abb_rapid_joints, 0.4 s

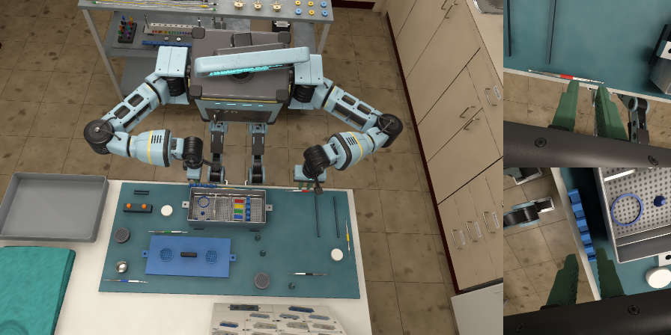R joints 112 44 -94 135 84 -87 4, 342 -153 109, 0 0 -100, 100 -4 0, 22. L joints 109 62 -79 129 91 -96 66, 390 263 164, 0 -1 -100, -2 -100 1, 21. Torso joints 420. Base. Camera 976 4 1358, -48 4 -88, -2 100 5
T_ROB_R: MoveAbsJ [112.2,43.9,-94.4,135.1,83.8,-86.7,3.9], vmax, fine, tool0;
T_ROB_R: g_MoveTo 22.0;
T_ROB_L: MoveAbsJ [109.3,62.2,-79.3,129.0,91.3,-95.6,65.7], vmax, fine, tool0;
T_ROB_L: g_MoveTo 20.7;
Set_torso [420.0];
Set_base [0.0,0.0,0.0];

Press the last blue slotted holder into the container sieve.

T_ROB_R: MoveAbsJ [108.0,40.2,-97.1,132.8,77.9,-85.0,5.3], vmax, fine, tool0;
Set_base [-0.1,-0.1,0.0];
